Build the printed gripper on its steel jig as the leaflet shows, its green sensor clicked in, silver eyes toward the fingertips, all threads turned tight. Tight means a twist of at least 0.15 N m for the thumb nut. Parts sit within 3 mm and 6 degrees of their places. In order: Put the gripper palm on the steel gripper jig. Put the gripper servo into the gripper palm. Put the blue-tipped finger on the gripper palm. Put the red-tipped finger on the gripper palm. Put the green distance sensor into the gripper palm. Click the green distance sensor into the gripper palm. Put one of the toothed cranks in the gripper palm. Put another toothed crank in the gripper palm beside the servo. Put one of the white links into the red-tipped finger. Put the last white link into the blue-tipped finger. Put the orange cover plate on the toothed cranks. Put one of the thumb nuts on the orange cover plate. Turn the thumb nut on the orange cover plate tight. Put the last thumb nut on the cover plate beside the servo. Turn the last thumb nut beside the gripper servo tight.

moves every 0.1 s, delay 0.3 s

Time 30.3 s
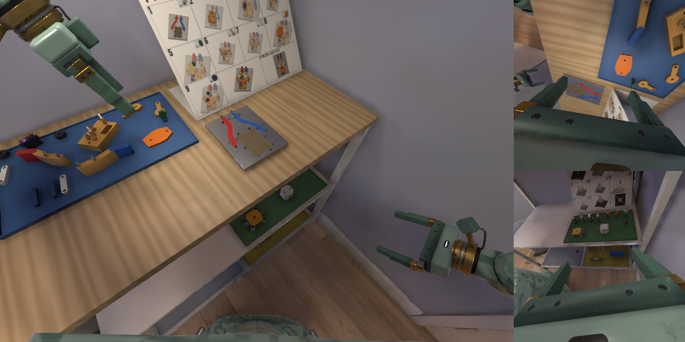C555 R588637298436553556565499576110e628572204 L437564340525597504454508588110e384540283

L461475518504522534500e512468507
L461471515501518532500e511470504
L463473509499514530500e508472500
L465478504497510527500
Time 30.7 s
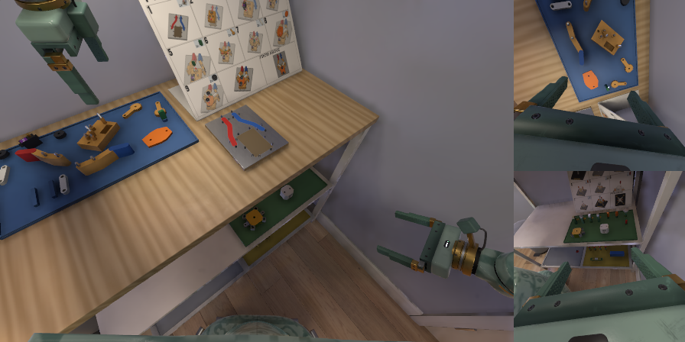C555 R588637298436553556565499576110e628572204 L424559348485598513489486598110e388529287

L468486500495506524500
L472493497495504520500
L477498496496502516500
L482501495497500512500
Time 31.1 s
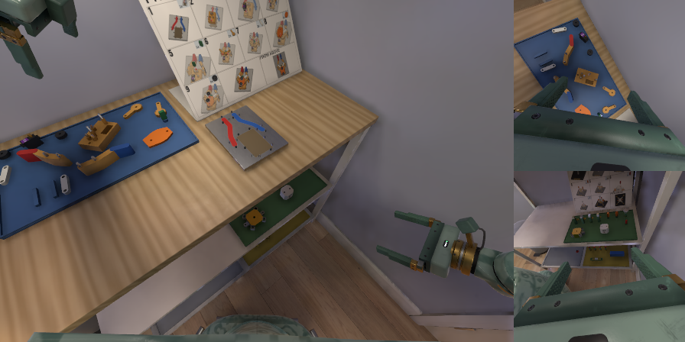C555 R588638298436553556565499576110e628573205 L409549352449585516514489598110e391518288

L489501496497500508500
L495500498498500504500
hold
hold
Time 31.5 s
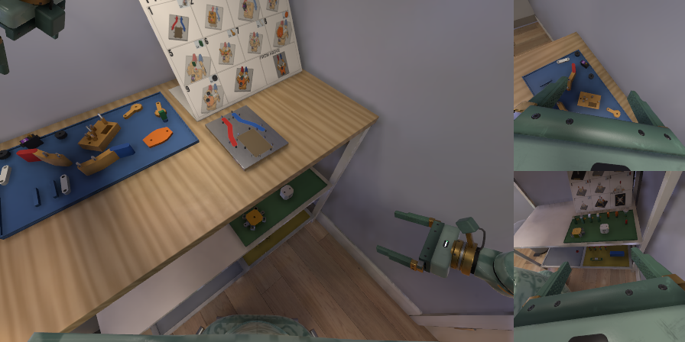C555 R588638298436553556565499576110e628573205 L399548350432572513518499598110e391516287

L500506499500500500486
L500514499
L499528500e496511500
L500540500e497511501
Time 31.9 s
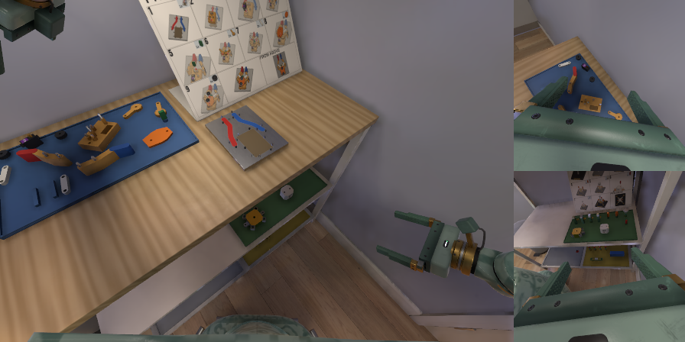C555 R588638298436553556565499576110e628573205 L399549350431571512518500598103e391516287

L500549500e497516502
L500550500e498522504
L500545499
L500537499
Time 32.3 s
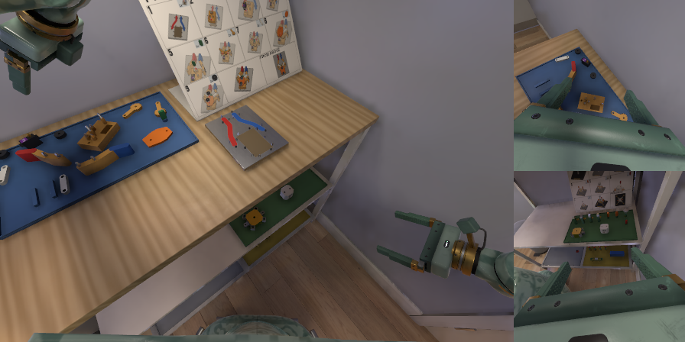C555 R588637298436553556565499576110e628572204 L399561350431571512518500598096e390519287

L500527499
L500518499
L500508499
hold
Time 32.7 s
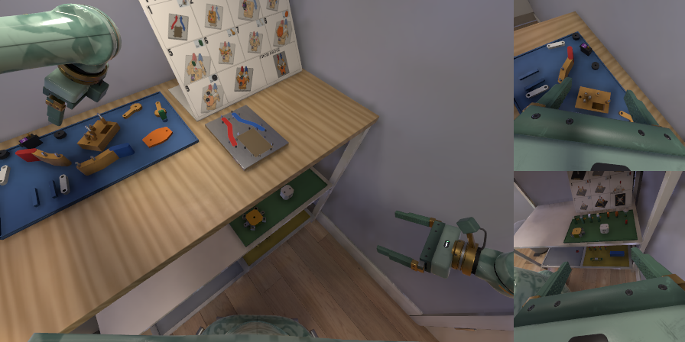C555 R588637298436553556565499576110e628572204 L399579350431571512518501598096e390528289

hold
L500500500
L500501500
L501508499
L502516499500501501500
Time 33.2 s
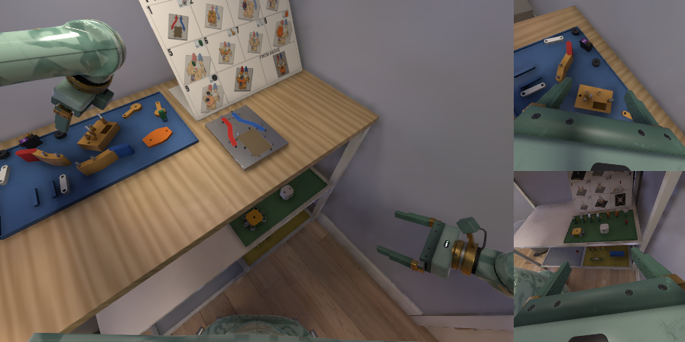C555 R588638298436553556565499576110e628572204 L399583350431571512518500598096e390530289

L501522500
L500525500
L500523499501500500500
L501520499
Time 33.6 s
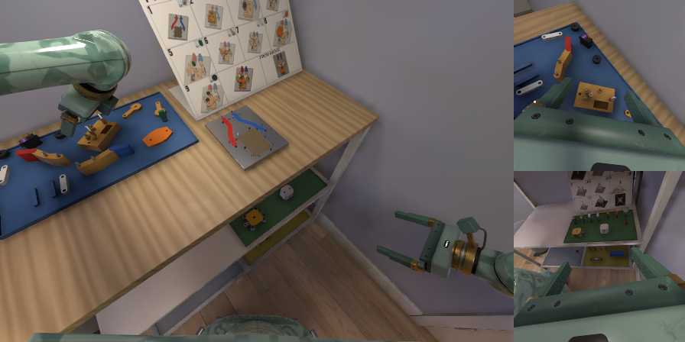C555 R588638298436553556565499576110e628572204 L399587350430571513519501598096e390532290

L501515500
L500511500
L500505500
L500501499500500500460
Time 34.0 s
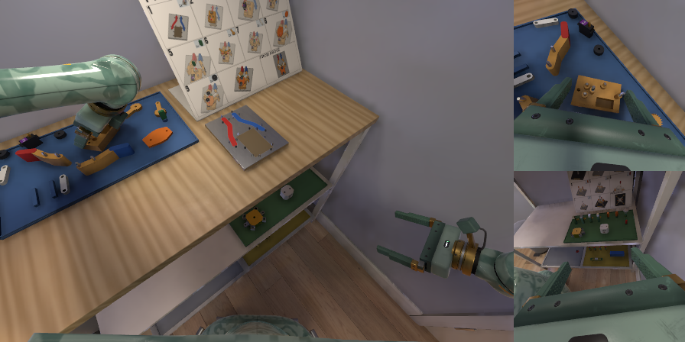C555 R588637298436553556565499576110e628572204 L399597350430570513518500598096e391538290

L500500499500500500460
L500500499500500500460
L500500500500500500490
L500498500500500500490
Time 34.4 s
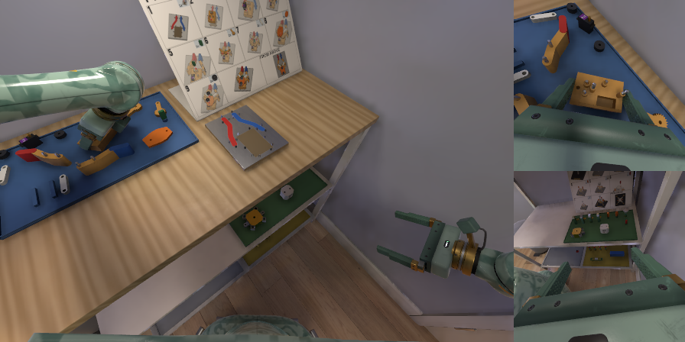C555 R588638298436553556565499576110e628572204 L399599350430570513518500598086e391539291

L501491500500500500490
L503483499500502500500
L510477499500507500500
L520475499500513500500
L530476499500519500500
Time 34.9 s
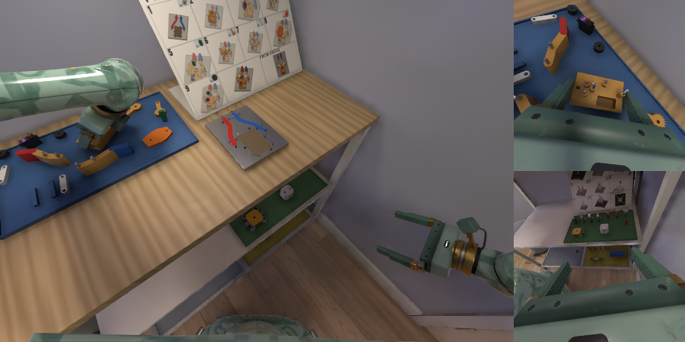C555 R588637298436553556565499576110e628572204 L400597350430571513519500598086e391539291

L537480498500524500500
L541485498500526500500
L543488498500527500500
L544491498500528500500
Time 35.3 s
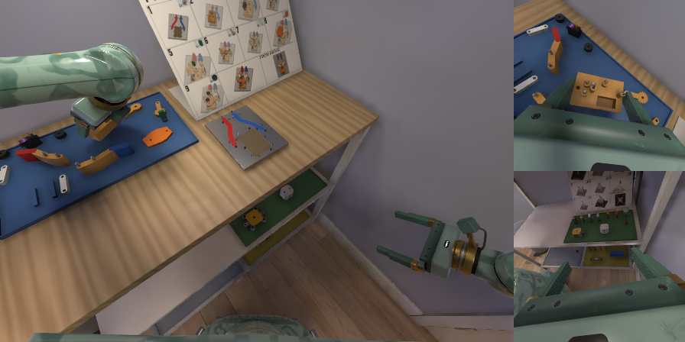C555 R588638298436553556565499576110e628572204 L409587349435571529540500592086e389534289

L544493498500528500500
L544495498500529500500
L545496498500529500500
L545498498500529500500
